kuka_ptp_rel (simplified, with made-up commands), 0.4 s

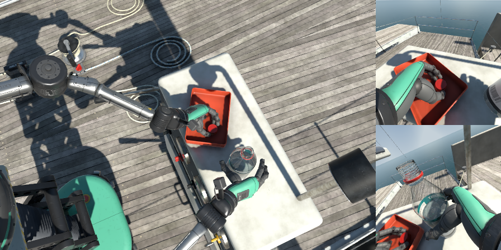R joints 53 30 -47 64 -126 28 -116, 719 -139 101, 35 75 -56, 91 -42 1, 96, tips 15 -16 121, 21 105 124, 4 106 125, -13 105 122, -27 99 105. L joints 76 14 -97 57 34 -43 121, 698 26 23, 34 -47 -81, -81 -58 0, 32, tips 13 -23 125, 23 -70 125, 6 -69 125, -10 -43 56, -22 -42 51. Torso joints 339. Camera 471 -287 1065, 14 32 -94, 91 -40 0

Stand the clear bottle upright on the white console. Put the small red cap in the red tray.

R: PTP_REL {A1 -0.05, A2 0.16, A3 0.02, A4 0.21, A5 0.03, A6 0.05, A7 0.06}
R: SET_thumb({thumb_x 0.5, thumb_y 5.6, thumb_z 3.0})
R: SET_ring({ring_x 0.0, ring_y 1.2, ring_z 0.1})
R: SET_little({little_x -0.4, little_y 0.9, little_z 0.1})
L: GRIP(50.0)
L: SET_thumb({thumb_x 2.6, thumb_y 8.6, thumb_z -0.6})
L: SET_index({index_x 0.1, index_y -6.4, index_z 0.0})
L: SET_middle({middle_x 0.1, middle_y -10.9, middle_z 0.0})
L: SET_ring({ring_x 0.4, ring_y 1.6, ring_z 6.5})
L: SET_little({little_x 0.5, little_y 2.1, little_z 5.2})
